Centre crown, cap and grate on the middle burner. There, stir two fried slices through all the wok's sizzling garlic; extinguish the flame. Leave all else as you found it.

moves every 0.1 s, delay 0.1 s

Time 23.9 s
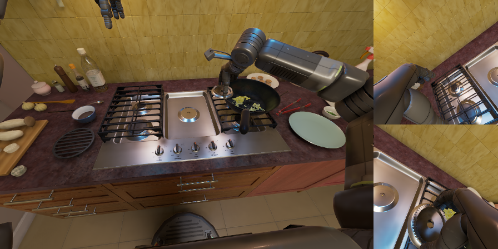C548 R541583377500600499506501600075t515501624i524591626m506591625r490543557l478542551e604546307 L453519363500600500510500401096t515512623i521394624m504394625r487393622l472396602e412523299 E494548

R456509528500507500500
R458512529500506500500
R459513530501506500500
R461514528501505500500
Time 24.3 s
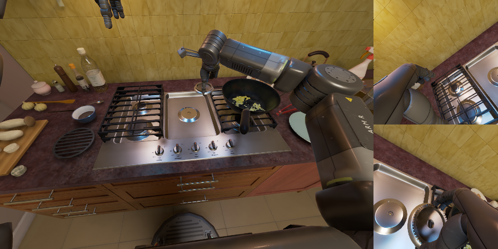C548 R520588392500600499518501598075t515501624i524591626m506591625r490543557l478542551e582547319 L453519363500600500510500401096t515512623i521394624m504394625r487393622l472396602e412523299 E494548

R466514525501504500500e449504508
R474511520501503500500
R483506514501502500500
R492503506
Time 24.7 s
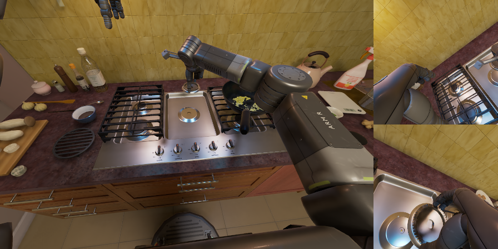C548 R506594402500600499524501597075t515501624i524591626m506591625r490543557l478542551e561549323 L453519362500600500510500401096t515512623i521394624m504394625r487393622l472396602e413523298 E494548

hold
R502499499
hold
hold
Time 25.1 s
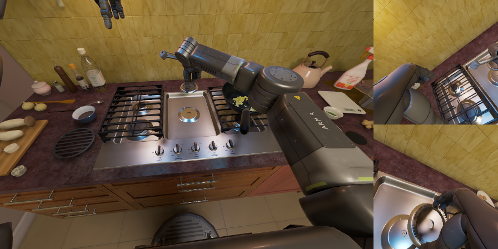C548 R505594403500600500524500597075t515501624i524591626m506591625r490543557l478542551e556549323 L453519362500600500510500401096t515512623i521394624m504394625r487393622l472396602e412523298 E494548

hold
R501498499
R502498499
hold
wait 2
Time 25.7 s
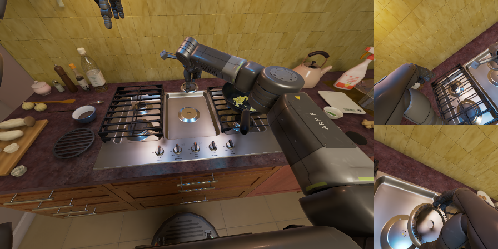C548 R505594403500600500524500597075t515501624i524591626m506591625r490543557l478542551e557549323 L453519363500600500510500401096t515512623i521394624m504394625r487393622l472396602e412523298 E494548

Re498496499
Rt502524500i498488500m501488499r500500499e497490500
Re498487499
Re496484499
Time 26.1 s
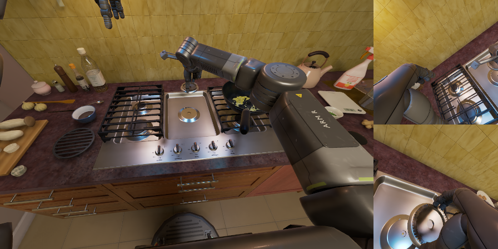C548 R505594403500600500524500597075t515501625i524591626m506591625r490543556l478542551e556547323 L453519363500600500510500401096t515512623i521394624m504394625r487393622l472396602e412523298 E494548

Re495485499
Re495486498
hold
hold
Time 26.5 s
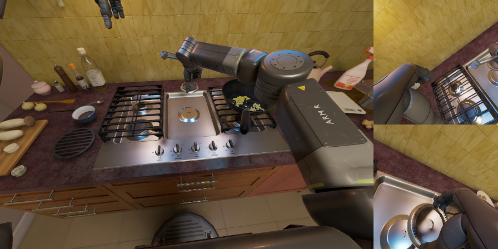C548 R505594403500600500524500597075t516500625i524591626m506591626r490543556l478542551e556541322 L453519363500600500510500401096t515512623i521394624m504394625r487393622l472396602e412523298 E494548

hold
R501507499
R501516499
R501527499
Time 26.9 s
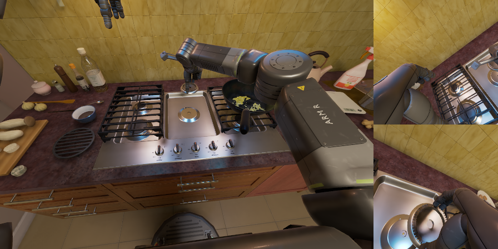C548 R505597403500600500524500597075t516500625i524591626m506591626r490543556l478542551e555541322 L453519363500600500510500401096t515512623i521394624m504394625r487393622l472396602e412523299 E494548

R501535499
R501542498e495521502
R501544499e493522501
R501543499
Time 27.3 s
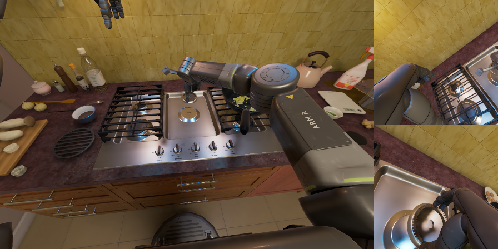C548 R505613403500600500524500597075t516500625i524591626m506591626r490543556l478542551e555548323 L453519363500600500510500401096t515512623i521394624m504394625r487393622l472396602e412523298 E494548

R501542499
R500537498t500524500
R501531498
R502524499
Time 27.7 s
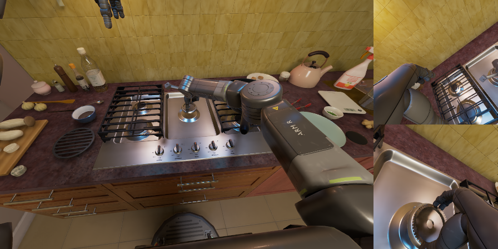C548 R505630403500600500524500597075t515500625i524590626m506590626r490543556l478542551e552558323 L453519363500600500510500401096t515512623i521394624m504394625r487393622l472396602e412523298 E494548

R501519499
R500513499
R500509499
R501505498
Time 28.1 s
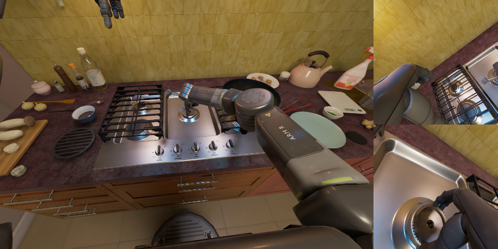C548 R506639404500600500524500597075t515500625i524590626m506590626r490543556l478542551e549565322 L453519362500600500510500401096t515512623i521394624m504394625r487393622l472396602e412523298 E494548

R501503498
hold
hold
hold
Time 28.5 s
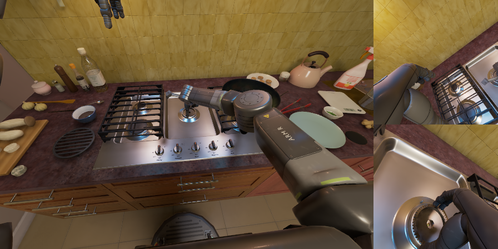C548 R506639404500600501524499597075t515500625i524590626m506590625r490543556l478542551e549566322 L453519363500600500510500401096t515512623i521394624m504394625r487393622l472396602e413523299 E494548

R501499499500500500500
hold
R501499499
hold
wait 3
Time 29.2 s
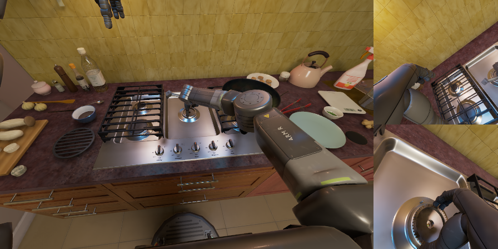C548 R506639404500600501524499597075t515500625i524590626m506590625r490543556l478542551e549566322 L453519363500600500510500401096t515512623i521394624m504394625r487393622l472396602e413523299 E494548

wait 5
Rt501520500i499491500m500491499
Rt500507501i499496500m500496500
Rt500499500i500501500m500501500
Rt500499500i500501500m500501500
Rt500499500i500502500m500502500
Rt500498500i500502500m500502500
Rt500495500i500506500m500506500r500500501l500500501
Rt500492499i500508500m500511500r500500503l500498503
Rt500495500r500499503l501497504
Ri500505500r500498506l500499504
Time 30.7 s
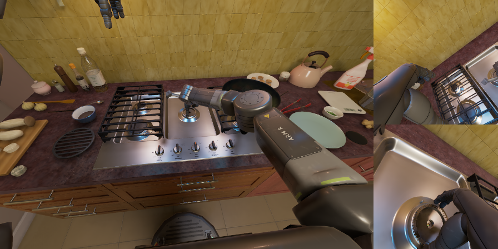C548 R506640404500600500524500597094t515491624i524600625m506601626r490543558l478541553e549566322 L453519363500600500510500401096t515512623i521394624m504394625r487393622l472396602e413523298 E494548

Rr500499504l500500503
Rr500500504l500500503
R501498499r500500502
R501495499r500500502
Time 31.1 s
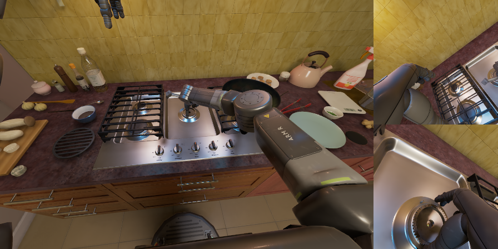C548 R506640404500600500524500597096t515490624i524603625m506604625r490541563l478540557e549566322 L453519363500600500510500401096t515512623i521394624m504394625r487393622l472396602e413523299 E494548

R501490498r500500502l501500501 L501500498e498498498
R501481497l501500501 L504503494500501500500e493497495
R502472496r500499501 L507507490500503499500e490497494
R504462495r500499501l500500501 L511512485500506499500e485500492
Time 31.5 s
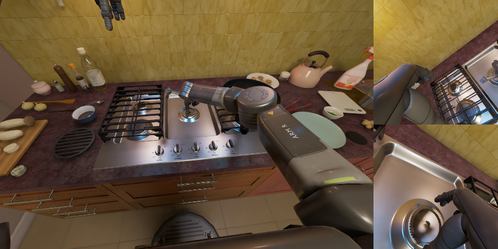C548 R506636403500600500524499597096t515491624i524603625m506604625r490541565l479540559e551563322 L454520362500600500510500400096t515512623i521394624m504394625r487393622l472396602e411522297 E494548

R505456493 L514518480500507499500e482503491
R507450492 L518522475500508498500e483508493
R508447490499500500500 L520526473499509498500e485516497
R510447488 L520527472499510498500e488519500
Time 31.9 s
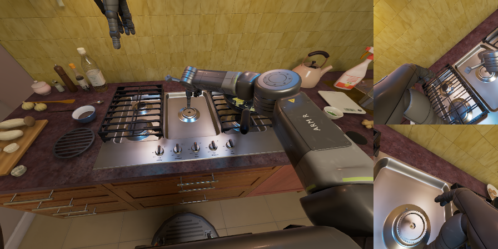C548 R508615401500600501524499597096t515491624i524603625m506604625r490540566l479539559e559552323 L461529353503600500498500400096t515512623i521394624m504394625r487393622l472396602e404523294 E494548

R512449486499498500500t500499500i500501500m500501500 L521526472499510498500e490517500
R517458481500495500500t500497499i500503499m500503500 L521526472499510498500
R523464476500493500500 L521525473499510498500
R530473470499490500500 L521526472499510498500
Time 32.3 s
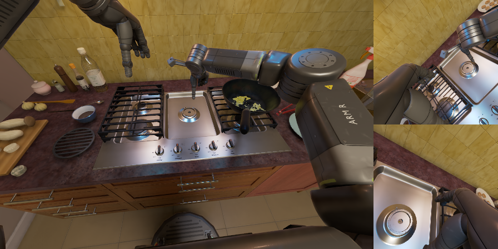C548 R514595394500600501520499598096t515489623i524605625m506605625r490540566l479539559e570539321 L469541341505600498483499401096t515512623i521394624m504394625r487393622l472396602e399531294 E494548

R535480466499486500500e554488480 L521526472499510498500
R538486463500484500500e558493474 L521525473499510498500
R539488461500484500500e556496470 L520526473499510498500
R539489460499484500500 L520527472499510498500
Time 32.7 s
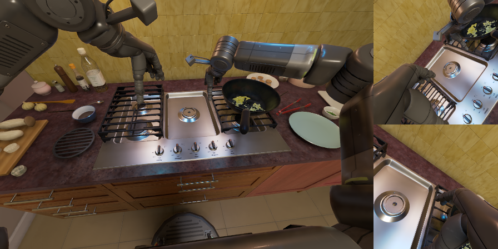C548 R528587380500600501500499600096t515488623i524606624m506606625r490540566l479539559e592534313 L478553330507600496469499405096t515512623i521394624m504394625r487393622l472396602e397538294 E494548

R538487461499484500500 L519526472499510498500
R539487461499484500500 L519526472499510498500
R538488462499484500500 L519526473500510498500
R536489464499484500500 L518525475500509497500
